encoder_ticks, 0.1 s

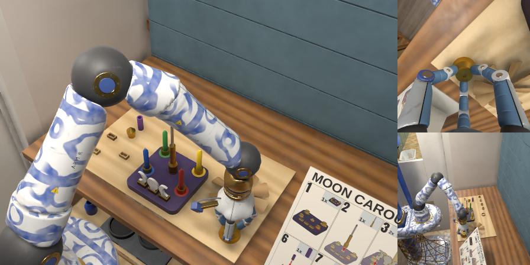R joints 0 33 -38 113 29 44 -75, 421 -215 45, -1 0 -100, 94 34 0, 28, tips 0 -22 146, 19 12 146, -19 11 146. Torso joints 532. Camera -69 -437 921, 58 39 -72, 58 -81 3
2053,2426,1619,3336,2377,2544,1193,28,0,-22,146,19,12,146,-19,11,146,532

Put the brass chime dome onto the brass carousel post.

2038,2405,1605,3334,2358,2561,1209,14,0,-14,143,9,6,142,-9,5,142,532
